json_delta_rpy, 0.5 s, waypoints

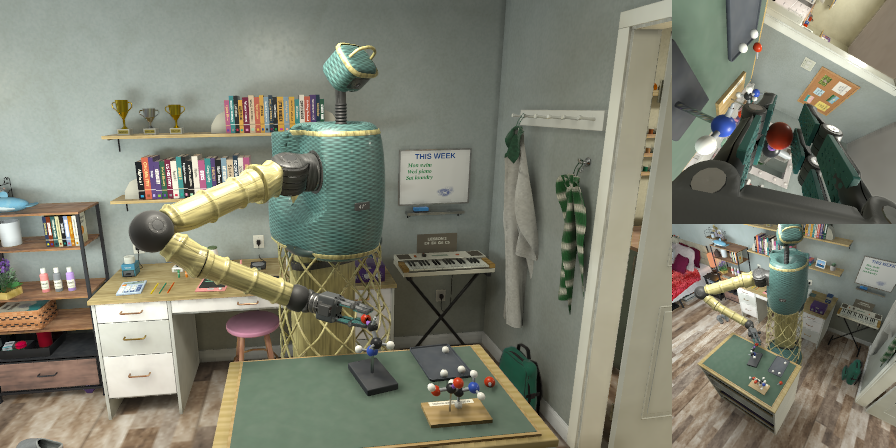R 488 -164 166, 81 59 -7, -4 18 98, 28. Camera 1572 -810 769, -86 44 -25, 46 89 -1

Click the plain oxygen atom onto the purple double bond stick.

{"arm": {"position": {"x": 4.6, "y": -2.9, "z": -0.1}, "rotation": {"roll": 0.0, "pitch": -0.7, "yaw": -0.4}, "grip": 0.00}}
